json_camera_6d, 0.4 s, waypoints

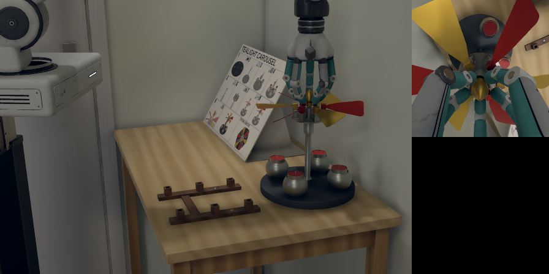R 243 -97 1352, 3 95 31, -44 -27 86, 31, tips 0 -23 147, 22 -7 146, 14 19 147, -14 19 147, -23 -7 147. Base. Camera 1357, -3 -95 -31
{"arm": {"position": [0.243, -0.097, 1.352], "rotation": [-0.899, 0.161, -0.407, -0.437, -0.270, 0.858], "gripper": 0.031, "thumb": [0.000, -0.023, 0.147], "index": [0.022, -0.007, 0.146], "middle": [0.014, 0.019, 0.147], "ring": [-0.014, 0.019, 0.147], "little": [-0.023, -0.007, 0.147]}, "base": [0.000, 0.000, 0.000]}

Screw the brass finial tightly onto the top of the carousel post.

{"arm": {"position": [0.243, -0.098, 1.353], "rotation": [-0.262, 0.307, -0.915, -0.965, -0.058, 0.257], "gripper": 0.031, "thumb": [0.000, -0.023, 0.147], "index": [0.022, -0.008, 0.146], "middle": [0.015, 0.019, 0.146], "ring": [-0.015, 0.019, 0.147], "little": [-0.023, -0.007, 0.147]}, "base": [0.000, 0.000, 0.000]}
